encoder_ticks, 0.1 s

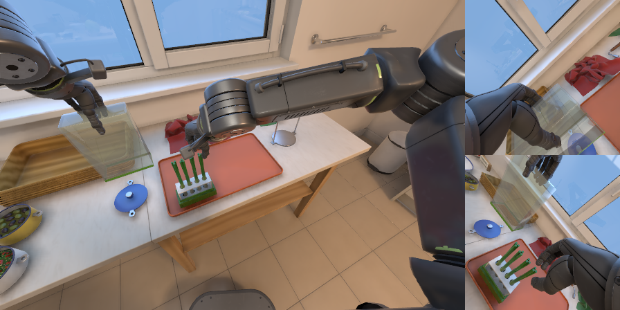R joints 113 22 -98 120 69 -63 70, 435 65 227, 8 3 -100, 80 60 8, 20, tips 13 23 105, 20 56 105, 6 56 106, -8 34 55, -18 32 50. L joints 154 59 -132 123 85 -80 78, 464 277 309, 2 1 -100, -93 -38 -3, 51, tips 13 -2 105, 18 -66 105, 3 -66 105, -10 -65 102, -23 -72 92. Torso joints 703. Base. Head -3 47. Camera 133 -2 533, 68 -3 -73, -5 -100 0
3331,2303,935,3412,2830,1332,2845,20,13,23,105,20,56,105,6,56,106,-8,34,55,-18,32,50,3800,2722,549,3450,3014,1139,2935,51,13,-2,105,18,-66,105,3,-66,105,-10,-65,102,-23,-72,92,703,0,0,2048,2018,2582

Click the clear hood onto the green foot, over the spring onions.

3306,2457,900,3556,2805,1405,2738,20,12,23,105,20,55,105,6,56,106,-9,34,55,-18,32,50,3806,2618,615,3408,3095,1137,2947,36,13,-18,105,18,-57,104,3,-62,104,-10,-62,102,-23,-72,92,704,0,0,2048,2018,2582
